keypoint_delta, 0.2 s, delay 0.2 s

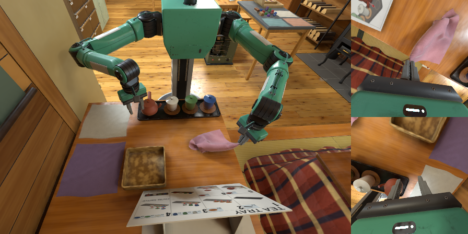R -172 550 513, 0 100 1, -82 0 -57, 46. L 309 603 375, -8 100 -3, -43 -1 90, 2. Base. Camera 725, 2 76 65, 100 -2 0

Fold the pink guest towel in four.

L501499499498501502502501494
